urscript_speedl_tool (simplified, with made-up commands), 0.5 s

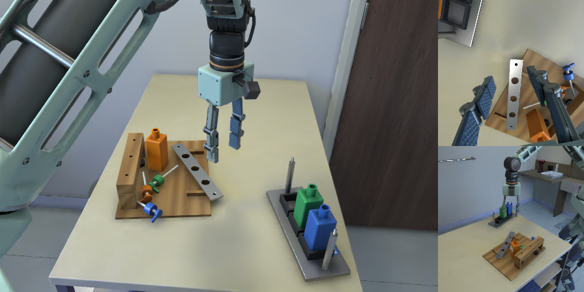R 19 457 655, 0 100 0, -69 0 -73, 57. Base. Camera 623, 1 57 82, 100 -2 0

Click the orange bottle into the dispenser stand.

speedl(in_tool([-0.276, 0.026, 0.021, -0.02, 0.00, -0.61]), a=5)
rq_move(150)
set_base([0.000, 0.000, 0.000])
